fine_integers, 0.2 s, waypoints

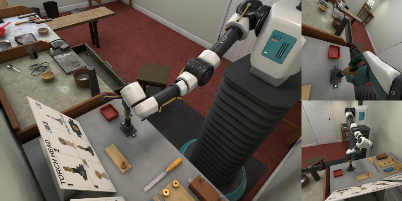R 565 -302 159, -1 0 -100, -48 -88 0, 28, tips 16 26 124, 24 70 125, 6 69 125, -9 40 65, -21 39 58. Base. Camera 888 204 828, -47 -52 -71, -78 63 6
56481,-30228,15904,30443,-7745,-128,2823,1551,2620,12426,2357,6950,12546,620,6936,12531,-949,4005,6459,-2101,3945,5795,0,0,0

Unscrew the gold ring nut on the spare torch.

56363,-30222,15839,31339,-2343,52,1256,1651,3920,12026,2257,6150,12346,620,6036,12231,-949,4005,6159,-2101,3945,5495,-3,15,2
